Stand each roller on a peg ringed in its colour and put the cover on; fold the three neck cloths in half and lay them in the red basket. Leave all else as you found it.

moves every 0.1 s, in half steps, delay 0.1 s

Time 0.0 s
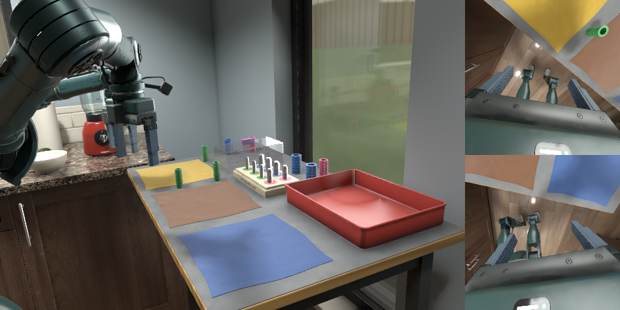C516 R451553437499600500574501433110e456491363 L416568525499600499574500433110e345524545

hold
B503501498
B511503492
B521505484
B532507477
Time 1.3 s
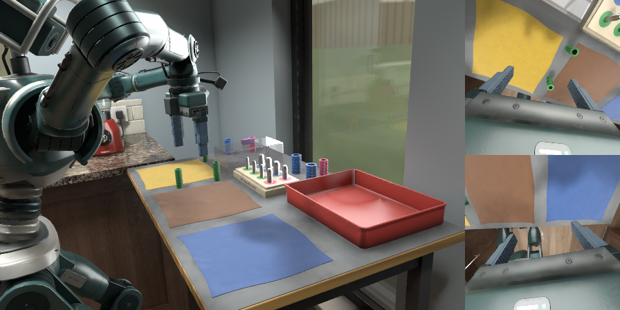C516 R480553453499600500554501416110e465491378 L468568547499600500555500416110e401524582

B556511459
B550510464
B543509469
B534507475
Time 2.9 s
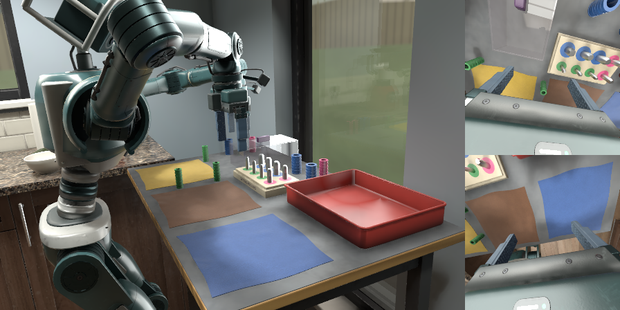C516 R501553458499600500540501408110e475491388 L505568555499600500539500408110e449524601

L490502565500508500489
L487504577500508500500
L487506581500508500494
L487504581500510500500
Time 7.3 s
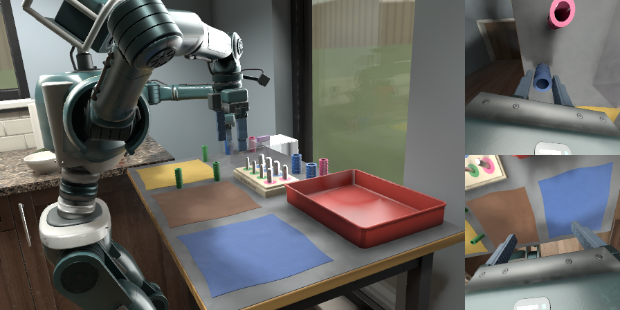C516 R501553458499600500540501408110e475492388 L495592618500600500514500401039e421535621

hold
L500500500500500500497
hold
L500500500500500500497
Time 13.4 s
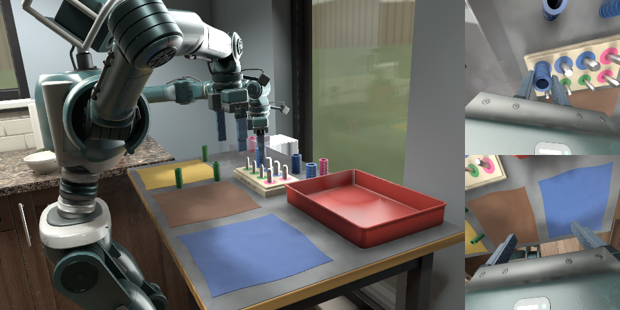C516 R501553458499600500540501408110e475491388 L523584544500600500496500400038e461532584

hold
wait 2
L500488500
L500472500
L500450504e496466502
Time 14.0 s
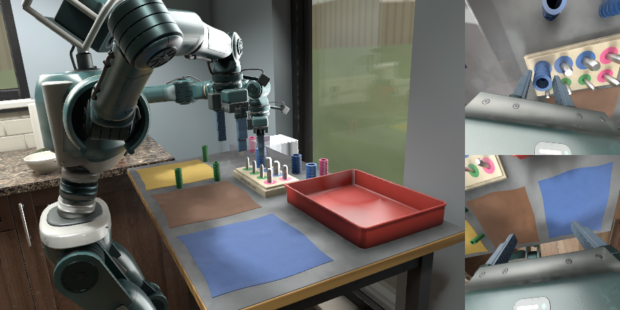C516 R501553458499600500540501408110e475491388 L523583544500600500496500400042e461531584

L499436512500498498503e497460506
L497446538502494496500
L496468567501492494500
L497488583499492494500
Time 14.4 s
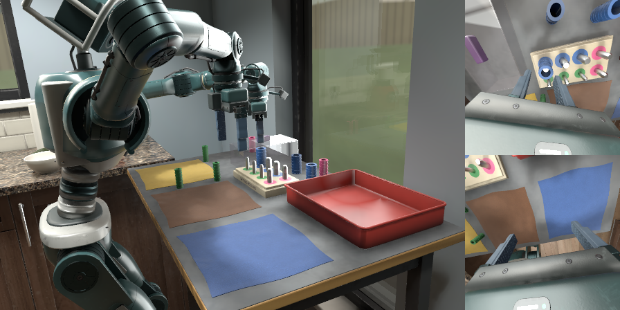C516 R501553458500600500540501408110e475491388 L523572548501600500498501400045e459524587

L498498587499492494503
L496502587501492494500
L496500587501492494500
L496498587501492494500e463496539
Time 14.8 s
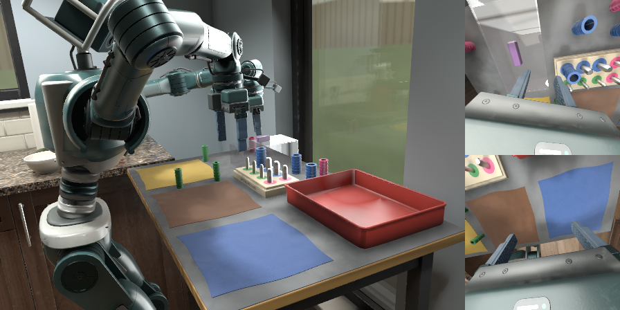C516 R501553458499600500540501408110e475491388 L522570567506600501504501400048e452525598

L496500587501492494504
L495498585501492494500
L495500585499492494500
L498500587501492494500
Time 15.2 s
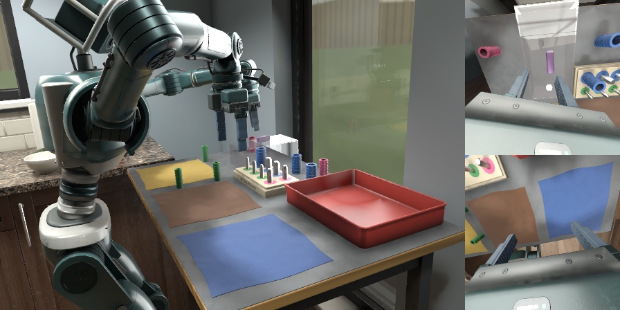C516 R501553458499600500540501408110e475492388 L521570586511599502510501401052e444525606

L496500587501490494504
L495500585501490492500
L496502587501492492500e474498520
L495514583501494494500
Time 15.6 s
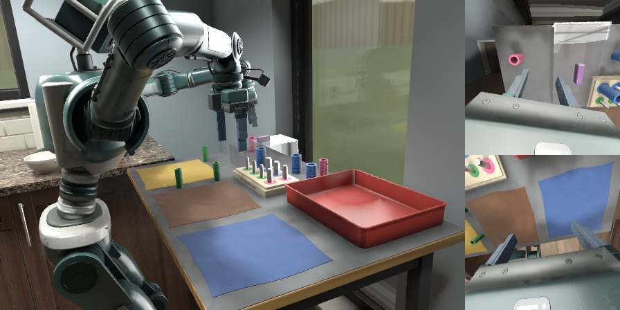C516 R501553458499600500540501408110e475492388 L521570605516599503517500402056e438526611

L496532573501494494500
L498556550500494496500
L498570528500496498503
L499574510
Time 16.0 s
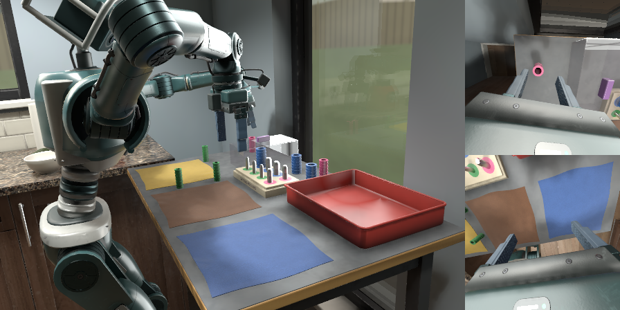C516 R501553458499600500540501408110e475491388 L520577620520598504522500402056e435529614

L500566502
L502546500
L500528500
L500512500
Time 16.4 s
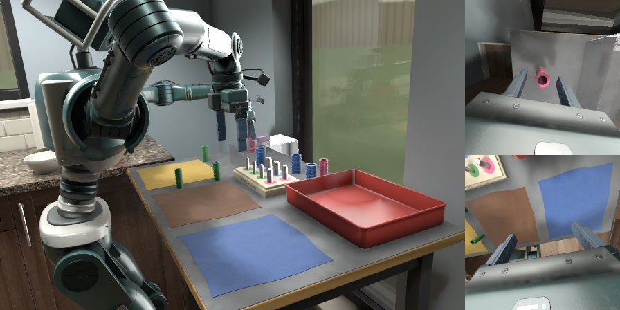C516 R501553458499600500540501408110e475491388 L520591621520598504523500403059e434536614

hold
hold
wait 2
L500500498500500500497
hold
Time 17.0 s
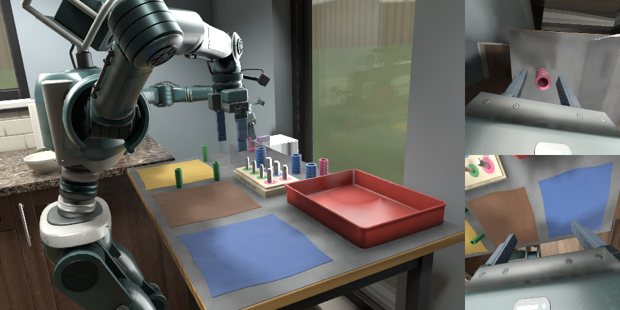C516 R501553458499600500540501408110e475491388 L520592621520598504523500403059e434537614

L500500500500500500497
hold
L500500500500500500497
hold
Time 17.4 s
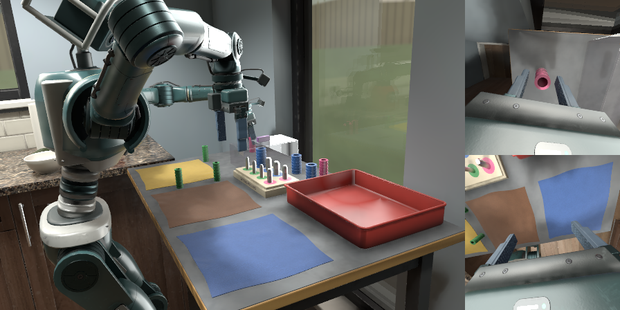C516 R501553458499600500540501408110e475491388 L520592621520598504523500403050e434537614

L500500500500500500497
hold
L500500500500500500497
hold
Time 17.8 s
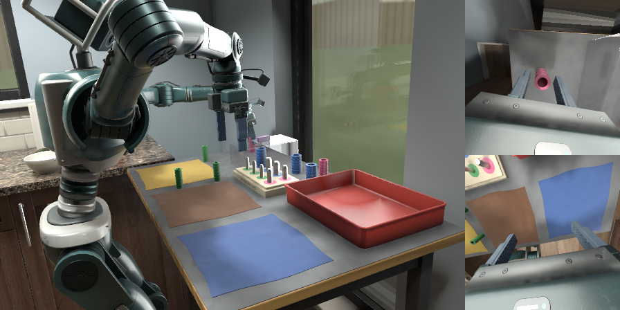C516 R501553458499600500540501408110e475491388 L520592621520598504523500403044e434537614

L500500500500500500497
hold
L500500500500500500497
hold
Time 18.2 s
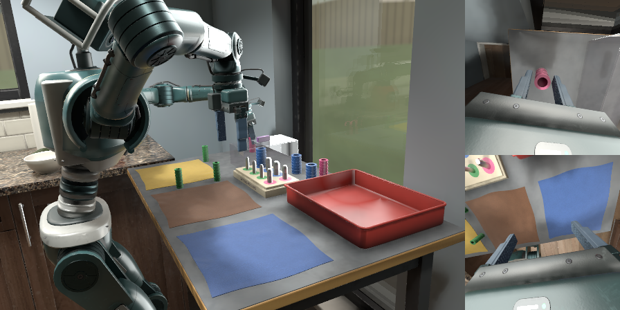C516 R501553458499600500540501408110e475491388 L520592621520598504523500403038e434537614

L500500500500500500497
hold
L500500500500500500497
hold
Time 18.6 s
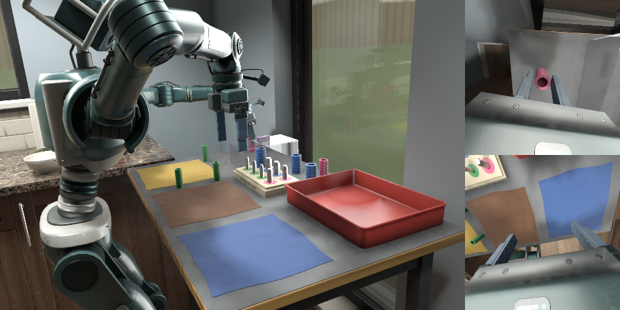C516 R501553458499600500540501408110e475491388 L520592621520598504523500403032e434537614

L500500500500500500497
hold
L500500500500500500497
hold
L500500500500500500497
hold
L500500500500500500497
L500500500500500500497
L500500500500500500497
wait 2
L500488500
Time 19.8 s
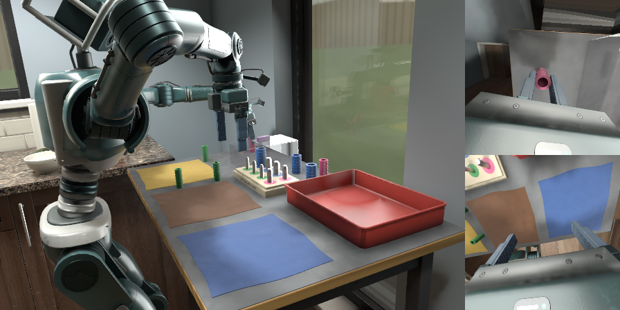C516 R501553458499600500540501408110e475491388 L520592621520598504523500403027e434537614

L500470500
L500446500e500468504
Re498504500 L500428500
L498414500
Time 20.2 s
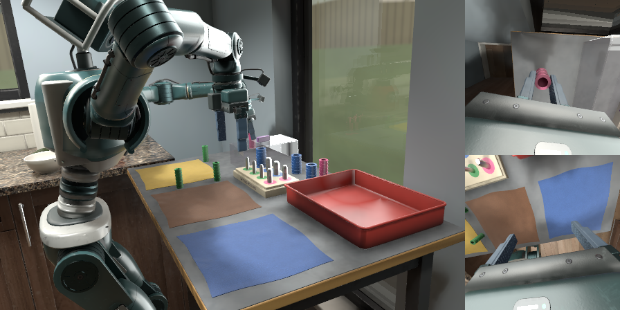C516 R501553458500600500540500408110e475492388 L520586621520598504522500403027e434533614

L500412496
L500426478500502500500
L504434455500506500500
L504460433500508500500
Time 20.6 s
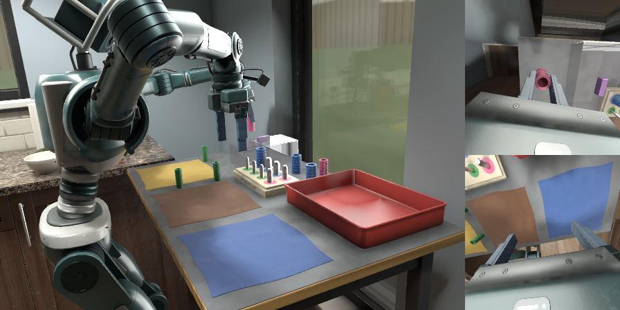C516 R501553458499600500540500408110e475491388 L520568619521598504522500402027e435524613

L505484417500508500500
L506498411500508502500
L506500411500510502500
L506500411500510500500
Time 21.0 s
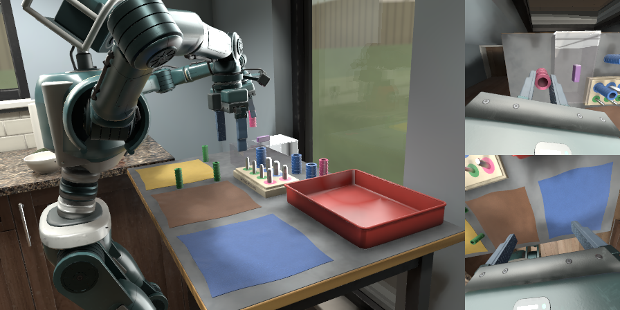C516 R501553458499600500540501408110e475491388 L521562603520598504516500401027e437522612

L504502411500510500500
L504502411498510500500
L506500411498510500500
L506498411500510500500e528494473
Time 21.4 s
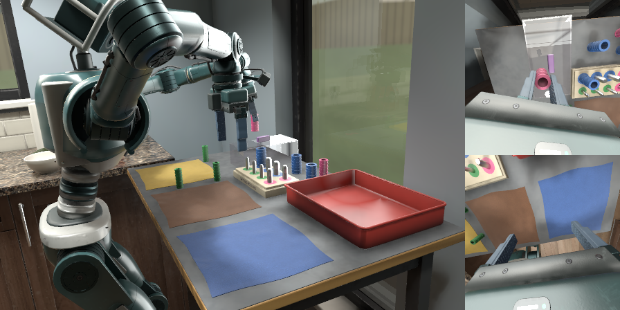C516 R501553458499600500540501408110e475491388 L522563583521598502508500400027e442523608

L506500411500510500500e529488469
L504500411500510500500
L504500411498510500500
L506498411498508500500
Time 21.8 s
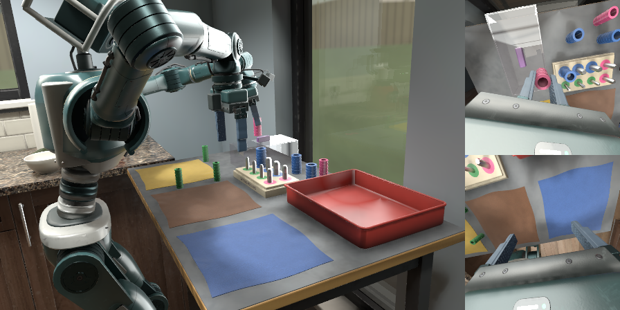C516 R501553458499600500540501408110e475492388 L523563563520598501501501400027e449521601

L504502411500508500500
L504502411500510500500
L504500411500510500500
L506500411500510498500e529488447
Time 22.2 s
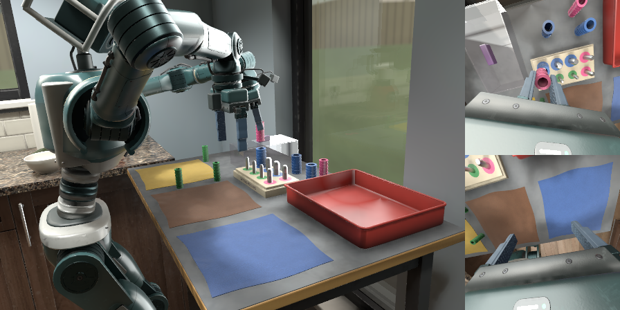C516 R501553458499600500540501408110e475492388 L524563544520598499494500400027e456521591

L506500411500510498500e527490445
L504500411498510500500e527494441
L504500411498510500500e527498437
L504502413500510500500
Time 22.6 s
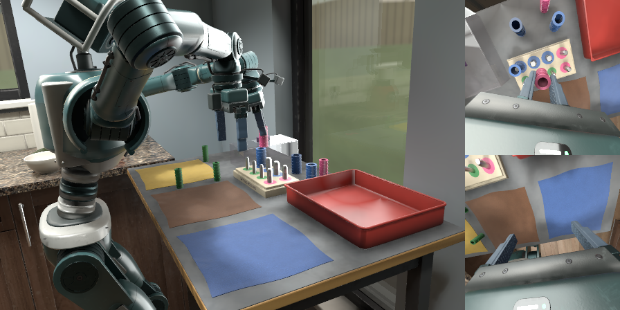C516 R501553458500600500540500408110e475491388 L525563524520598497486500401027e463520579

L505506417500508500500
L503524438500506500500
L502542460500504500500
L502540482
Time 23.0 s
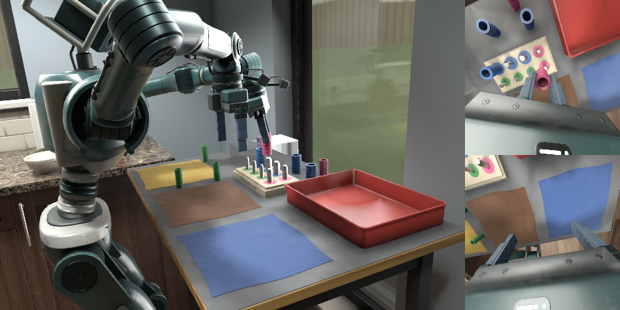C516 R501553458499600500540501408110e475491388 L526565507520598496480500402027e467521565

L500526496
L500512500
hold
L500500500
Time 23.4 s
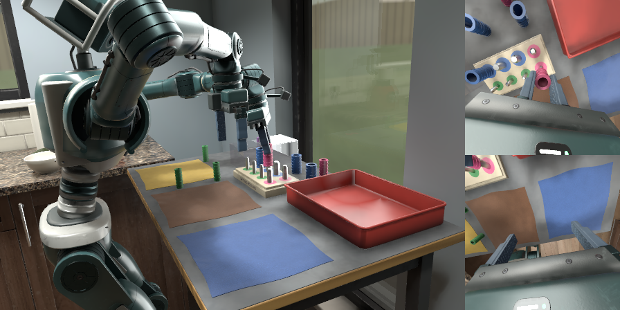C516 R501553458499600500540501408110e475491388 L526571504520598496480500402027e468524564

hold
hold
L502504502
L504508502
L504508502
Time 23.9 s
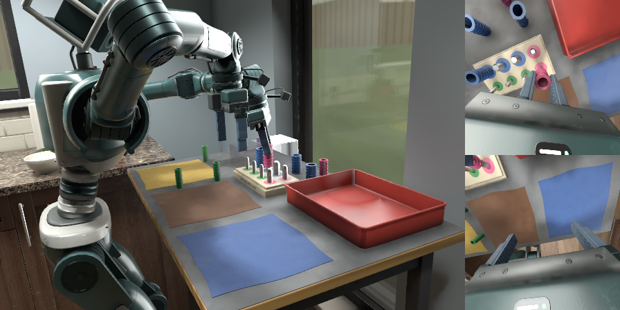C516 R501553458499600500540501408110e475491388 L526572505520598496479500402027e468524564

L502508500
L500512500
L500518500
L500522500
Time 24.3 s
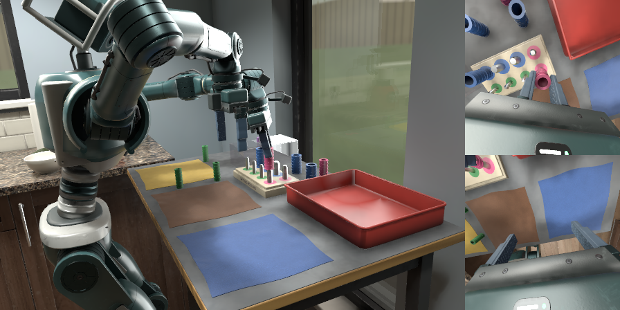C516 R501553458499600500540501408110e475491388 L527574505520598496479500402027e468526564

L500526500
L500528500
L500526500
L500524500e500506502
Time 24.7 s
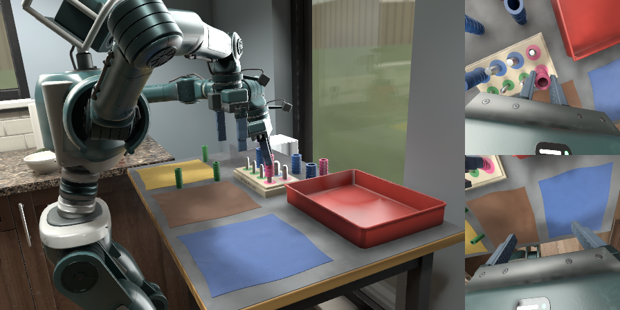C516 R501553458499600500540501408110e475491388 L527580505520598496479500402027e468529564

L500520500
L500514500
L500508500
hold
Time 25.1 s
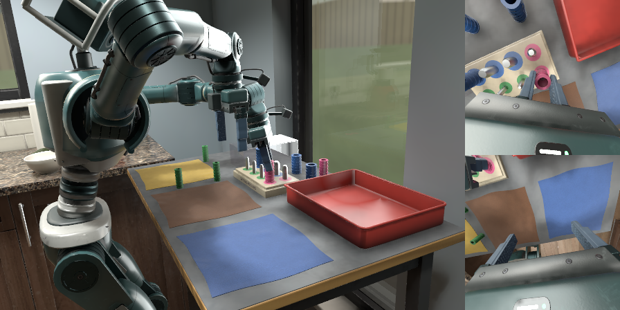C516 R501553458499600500540501408110e475491388 L527584505520598496479500402027e468530564

L500500500
hold
hold
L500500500500500500509
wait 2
